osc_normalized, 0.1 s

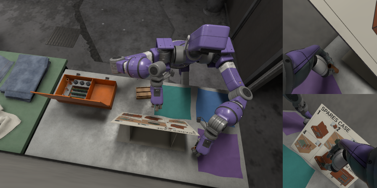R 449 -251 173, 0 0 -100, 100 -1 0, 20, tips 15 29 124, 23 64 126, 6 65 125, -10 40 66. L 675 -31 53, 0 0 -100, -91 42 0, 12, tips 15 -33 124, 24 -60 125, 6 -59 126, -10 -41 58. Base. Camera 786 -354 955, -46 1 -89, 1 100 1

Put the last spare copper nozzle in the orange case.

[0.000, 0.000, 0.000, 0.000, 0.000, 0.000, 0.58, 0.000, 0.000, 0.000, 0.000, 0.000, 0.000, 0.000, 0.000, 0.000, 0.000, 0.000, 0.000, 0.004, 0.005, 0.043, 0.000, 0.000, 0.000, 1.00, 0.000, 0.000, 0.000, 0.000, 0.000, 0.000, 0.000, 0.000, 0.000, 0.000, -0.005, -0.010, 0.000, 0.000, 0.000]
